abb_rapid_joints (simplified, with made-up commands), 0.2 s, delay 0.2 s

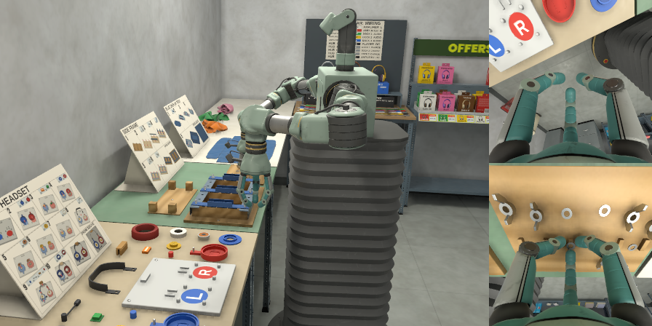R joints 66 72 -96 108 -129 77 -37, 380 -414 20, 0 0 -100, -57 -82 0, 18, tips 0 -17 147, 15 9 147, -15 9 147. L joints 106 87 -111 130 -125 103 -78, 315 410 188, 0 0 -100, 0 -100 0, 21, tips 0 19 146, 16 -9 147, -16 -9 147. Torso joints 432. Base. Camera 276 1729 702, 5 -96 -29, -100 -6 1
T_ROB_R: MoveAbsJ [65.6,71.5,-96.0,107.6,-128.7,76.7,-36.5], v10, fine, tool0;
T_ROB_R: g_MoveTo 17.9;
T_ROB_R: Set_thumb [0.0,-17.0,146.6];
T_ROB_R: Set_index [14.7,8.5,146.7];
T_ROB_R: Set_middle [-14.5,8.7,146.8];
T_ROB_L: MoveAbsJ [105.6,86.6,-110.7,130.4,-125.0,103.2,-78.4], v10, fine, tool0;
T_ROB_L: g_MoveTo 21.1;
T_ROB_L: Set_thumb [0.0,19.0,146.5];
T_ROB_L: Set_index [15.9,-9.1,146.5];
T_ROB_L: Set_middle [-16.0,-9.0,146.6];
Set_torso [432.3];
Set_base [0.0,0.0,0.0];

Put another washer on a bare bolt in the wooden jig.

T_ROB_R: g_MoveTo 1.1;
T_ROB_R: Set_thumb [0.0,-8.4,146.6];
T_ROB_R: Set_index [6.6,3.8,146.9];
T_ROB_R: Set_middle [-6.4,3.6,147.0];
T_ROB_L: Set_thumb [0.0,19.4,147.2];
T_ROB_L: Set_index [16.3,-9.2,146.7];
T_ROB_L: Set_middle [-16.3,-9.1,146.7];
